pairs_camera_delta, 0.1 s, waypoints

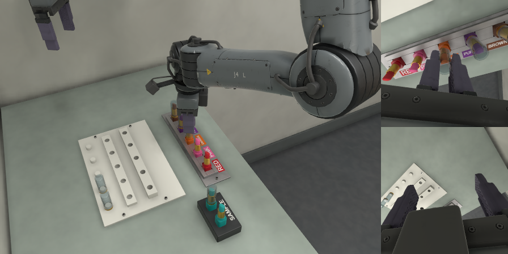R -334 -237 849, 1 73 69, 11 -68 72, 94. L -3 -5 870, 1 73 69, 8 -68 72, 19. Base. Camera 668, -1 -73 -69

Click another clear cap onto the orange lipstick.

R: position x=+0 y=+0 z=+0 | L: position x=+0 y=+13 z=+12 rotation rx=+0.2 ry=+0.0 rz=-0.4 grip=-19 | base forward=+0 left=+0 turn_left=+0.0
